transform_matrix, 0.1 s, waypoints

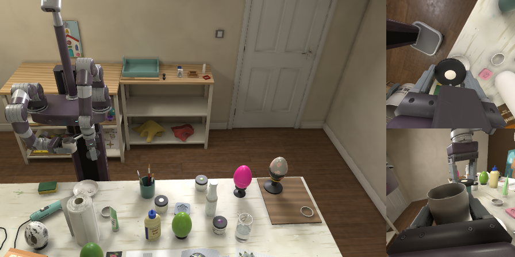R 301 54 219, 11 99 -1, 99 -11 1, 73. L 374 184 227, -3 2 -100, 95 30 -3, 72. Base. Camera 1734 583 1407, -80 9 -59, 7 100 5
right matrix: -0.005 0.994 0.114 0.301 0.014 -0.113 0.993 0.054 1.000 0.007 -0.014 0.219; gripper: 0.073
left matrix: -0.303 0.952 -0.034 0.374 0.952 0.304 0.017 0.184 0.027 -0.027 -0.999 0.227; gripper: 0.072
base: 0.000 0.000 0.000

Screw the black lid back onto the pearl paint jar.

right matrix: -0.005 0.993 0.114 0.301 0.016 -0.114 0.993 0.055 1.000 0.007 -0.015 0.219; gripper: 0.063
left matrix: -0.344 0.938 -0.032 0.350 0.939 0.344 0.004 0.141 0.015 -0.029 -0.999 0.264; gripper: 0.062
